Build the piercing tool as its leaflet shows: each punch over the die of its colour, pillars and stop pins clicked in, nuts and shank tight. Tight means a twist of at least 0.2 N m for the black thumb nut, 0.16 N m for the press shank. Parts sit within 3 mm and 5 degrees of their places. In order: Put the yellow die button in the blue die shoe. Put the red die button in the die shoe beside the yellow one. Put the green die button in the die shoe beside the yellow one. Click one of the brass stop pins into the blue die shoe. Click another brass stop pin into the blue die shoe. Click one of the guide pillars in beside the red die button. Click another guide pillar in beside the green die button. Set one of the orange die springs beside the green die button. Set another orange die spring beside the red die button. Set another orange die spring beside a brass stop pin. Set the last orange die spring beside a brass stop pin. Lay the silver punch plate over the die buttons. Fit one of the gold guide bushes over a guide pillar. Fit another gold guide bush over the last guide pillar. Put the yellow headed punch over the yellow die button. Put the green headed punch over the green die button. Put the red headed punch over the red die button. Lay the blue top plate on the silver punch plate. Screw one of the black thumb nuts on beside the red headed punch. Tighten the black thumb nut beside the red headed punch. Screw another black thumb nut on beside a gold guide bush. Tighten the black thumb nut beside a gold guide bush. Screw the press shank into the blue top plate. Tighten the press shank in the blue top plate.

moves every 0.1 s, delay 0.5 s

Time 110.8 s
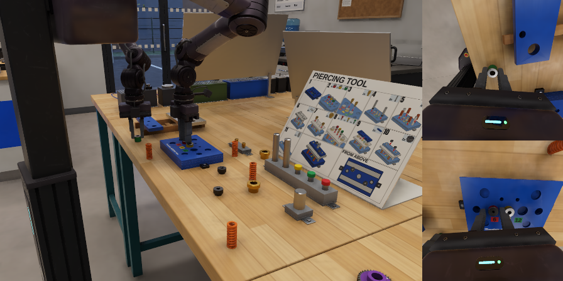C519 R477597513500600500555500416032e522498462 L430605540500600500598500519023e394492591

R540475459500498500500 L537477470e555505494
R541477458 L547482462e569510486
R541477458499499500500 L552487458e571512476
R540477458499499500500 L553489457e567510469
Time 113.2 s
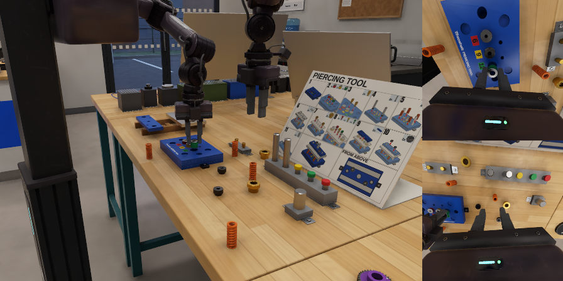C519 R529563462500600500558500419032e527472392 L485595497500600500598500519023e454497558

hold
R499499500 L498500500
L498501500
L498503501
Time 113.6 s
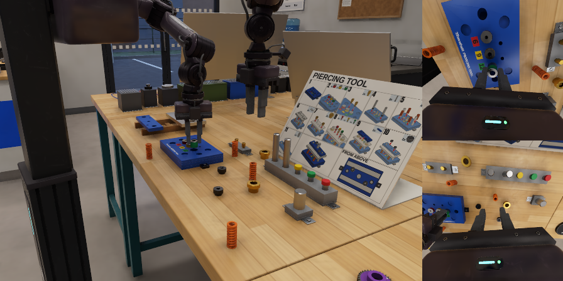C519 R528563462500600500558500419032e527472393 L485595498500600500598500519023e454497558

L498505501
L498505501
L499505500
L499505500
L498505501
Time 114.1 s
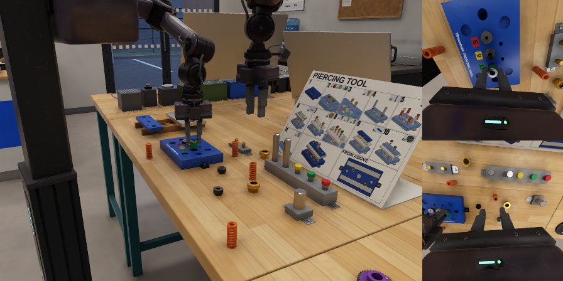C519 R528563462500600500558500419032e527472393 L485595498500600501598500519023e454498558

L498505501
L498505500500500500510
L498503500500500500509
hold
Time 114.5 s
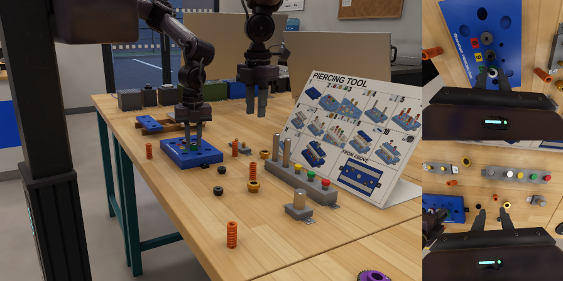C519 R528563462500600500558500419032e527472393 L485598498500600500598500519023e453499557

hold
hold
L499499500
hold
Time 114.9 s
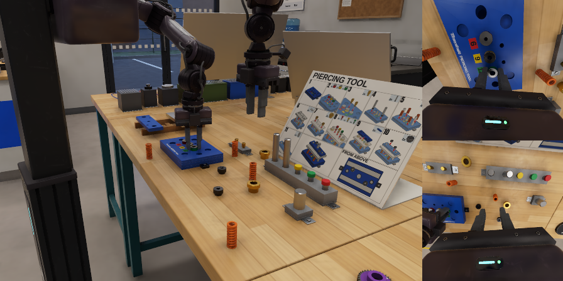C519 R528563462500600500558500419032e527472393 L485600498500600500598500519023e453500557

hold
R498503511500500500495 L499489501
R497509524500501500500 L498480502
R497517540500503500500 L494479510500503500500
R496522553500505500500 L489480521500506500500
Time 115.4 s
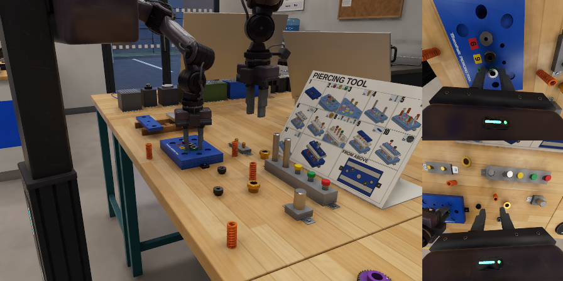C519 R528563462500600500558500419032e527472393 L485600498500600500598500519032e453500557

R495525560500506500500e514512564 L483479533500512500500e485478530
R495527561501507500500e507513564 L479478541500518500500
R495528559501507500500e500517562 L477479544500522500500
R495528554500507499500e494520557 L476480543500523500500
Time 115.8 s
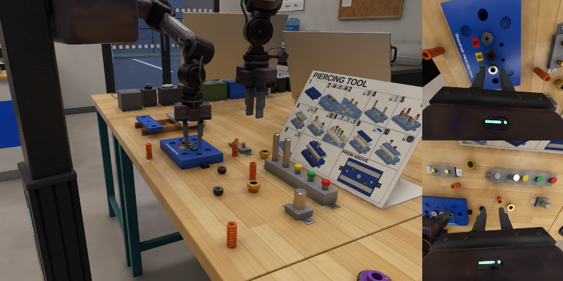C519 R528567472500600500557500418027e532474404 L484594499500600501599500517032e453497560

R496527543500505499500 L477481542500525500500
R498525530 L478483542500526500500
R499523517501501500500 L478483541500526501500
R499522507 L478483541500525501500
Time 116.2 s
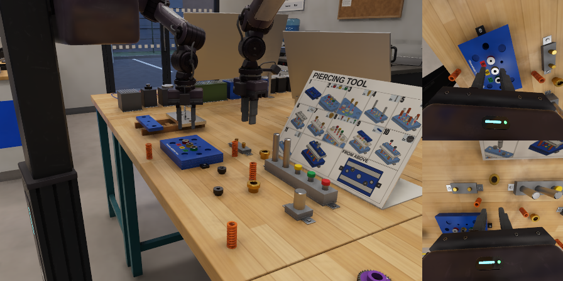C519 R527580498499600500548500412027e536480432 L476585517500600500600500492032e443486575

R500513502 L478483542500525500500
L477483544501524500500e452479512
R500499499 L477482544501521500500
L479483542500518500500
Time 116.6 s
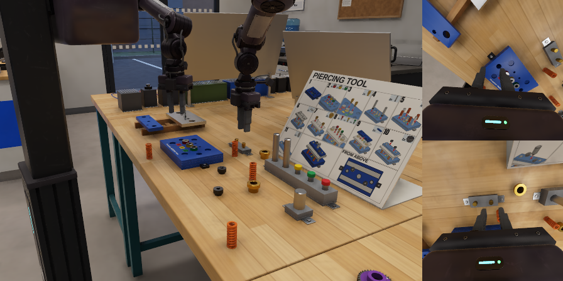C519 R526591513499600499544499410027e532488448 L466577536500600500589500455032e425476588

L482486535500512501500
L485489528500506501500
L488490523
L490491520501501500500
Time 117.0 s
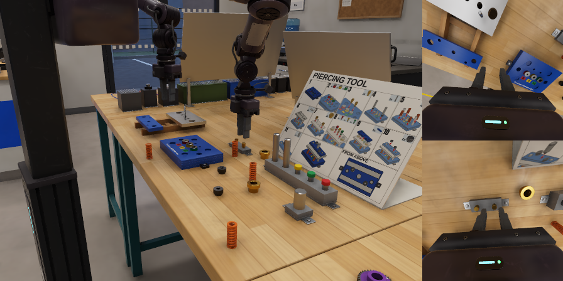C519 R526595514499600500544500410027e531490449 L456568557501600500566499425032e403468594

L494495511
L497498503
hold
hold
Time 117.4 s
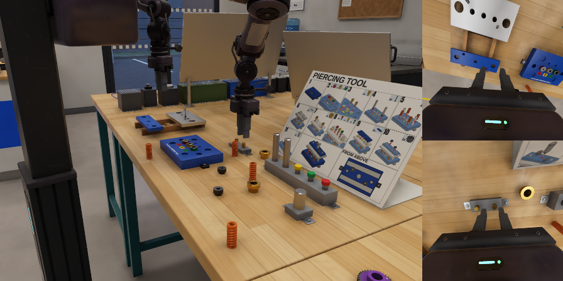C519 R526595514499600500544500410027e531490449 L450564569500600499559499419032e386466594

hold
hold
R500499498 L500499498
R500500497 L501499497
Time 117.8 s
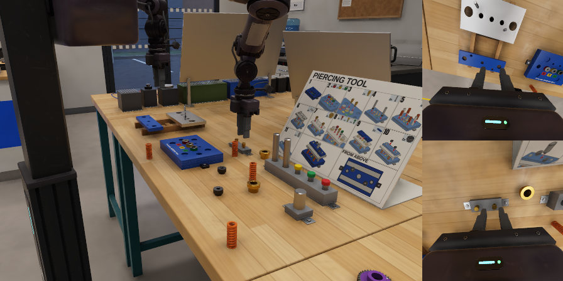C519 R526595514499600500544500410027e531490449 L448563572500600500558499419032e383466593

hold
hold
hold
R500506497
R501514495501500499500
